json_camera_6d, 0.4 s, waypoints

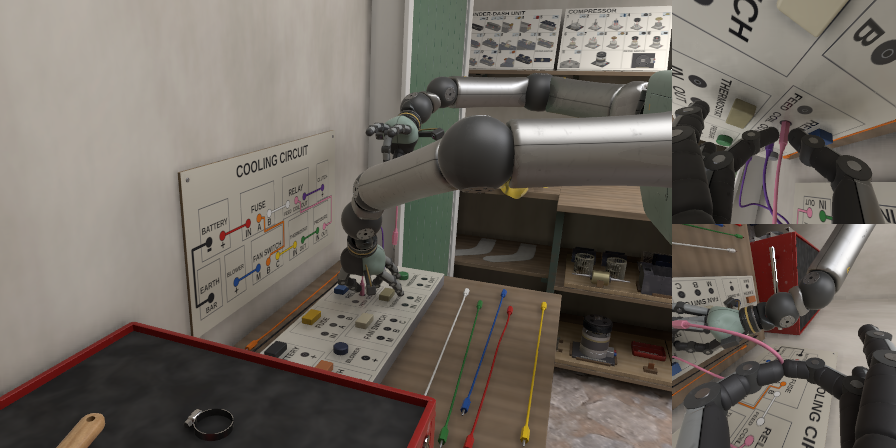R 105 -127 1128, -37 64 -67, -17 -76 -62, 0, tips 0 -9 128, 23 78 145, 0 5 131, -23 78 145. L 61 137 1183, 5 63 78, -99 10 -1, 8, tips 0 13 144, 23 -78 145, 0 -12 146, -23 -78 145. Base. Camera 544, 1 -96 -29
{"right": {"position": [0.105, -0.127, 1.128], "rotation": [0.911, 0.117, -0.396, -0.174, -0.762, -0.624], "gripper": 0.000, "thumb": [0.000, -0.009, 0.128], "index": [0.023, 0.078, 0.145], "middle": [0.000, 0.005, 0.131], "ring": [-0.023, 0.078, 0.145]}, "left": {"position": [0.061, 0.137, 1.183], "rotation": [0.085, 0.774, -0.628, -0.995, 0.100, -0.011], "gripper": 0.008, "thumb": [0.000, 0.013, 0.144], "index": [0.023, -0.078, 0.145], "middle": [0.000, -0.012, 0.146], "ring": [-0.023, -0.078, 0.145]}, "base": [0.000, 0.000, 0.000]}

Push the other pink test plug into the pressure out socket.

{"right": {"position": [0.113, -0.128, 1.131], "rotation": [0.911, 0.116, -0.395, -0.174, -0.761, -0.624], "gripper": 0.000, "thumb": [0.000, -0.003, 0.125], "index": [0.023, 0.079, 0.145], "middle": [0.000, -0.006, 0.123], "ring": [-0.023, 0.078, 0.145]}, "left": {"position": [0.127, 0.118, 1.142], "rotation": [0.283, 0.760, -0.585, -0.956, 0.170, -0.241], "gripper": 0.023, "thumb": [0.000, 0.021, 0.145], "index": [0.023, -0.098, 0.132], "middle": [0.000, -0.019, 0.147], "ring": [-0.023, -0.098, 0.133]}, "base": [0.000, 0.000, 0.000]}
